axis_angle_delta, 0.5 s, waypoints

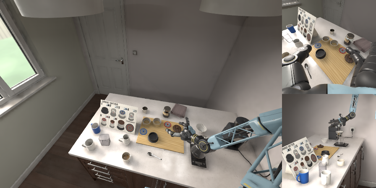R 655 68 322, 67 61 -42, 66 -75 -3, 112, tips 0 -69 176, 30 124 157, 0 67 178, -30 124 157. Base. Camera 24 220 1155, 75 15 -64, 19 -98 0

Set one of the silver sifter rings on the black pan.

position: 10.5 15.1 -8.6; rotation: -0.52 0.25 0.82 26.0; gripper: 11.3; thumb: 0.0 0.0 0.0; index: 0.0 0.1 0.0; middle: 0.0 0.0 0.0; ring: 0.0 0.1 0.0
base: 0.0 0.0 0.0
